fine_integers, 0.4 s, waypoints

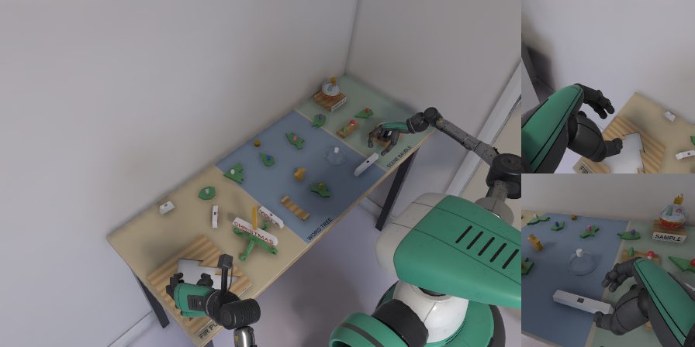R 526 -499 59, 0 61 -79, 100 0 0, 40, tips 15 19 125, 24 74 125, 7 75 126, -10 40 66, -21 39 59. L 481 369 283, 58 -41 -70, -58 -81 0, 40, tips 15 -19 124, 24 -74 125, 7 -74 125, -10 -40 66, -21 -39 60. Base. Camera 47 555 1235, 46 -43 -78, -69 -73 0
52586,-49912,5865,-18414,-18474,-6248,4008,1512,1930,12456,2414,7423,12513,670,7453,12574,-1004,4027,6576,-2140,3895,5917,48141,36887,28310,25737,-8241,10730,3997,1494,-1914,12445,2393,-7438,12544,652,-7385,12483,-981,-3981,6595,-2138,-3878,5997,0,0,0

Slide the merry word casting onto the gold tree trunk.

52574,-49449,4924,-18384,-18441,-6321,2928,1512,2530,12456,2414,7023,12613,670,6853,12574,-1009,4042,6570,-2109,3894,5916,48179,36913,28260,25737,-8240,10729,3958,1517,-1939,12462,2351,-7463,12512,659,-7358,12484,-984,-3981,6566,-2113,-3881,6002,13,-16,-1
